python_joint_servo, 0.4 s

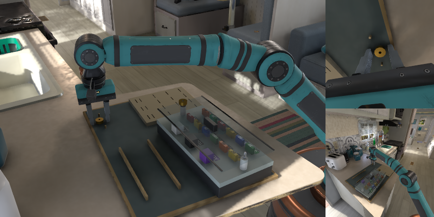R joints 37 39 46 0 95 82, 822 -576 26, 0 0 -100, 88 -48 0, 38. Camera 1342 208 608, -61 -60 -51, -69 73 -3
arm.servo_j([0.648, 0.677, 0.810, 0.001, 1.652, 1.423])
arm.gripper.move(0.038)

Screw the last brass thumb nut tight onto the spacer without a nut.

arm.servo_j([0.648, 0.680, 0.803, 0.002, 1.657, 1.423])
arm.gripper.move(0.000)
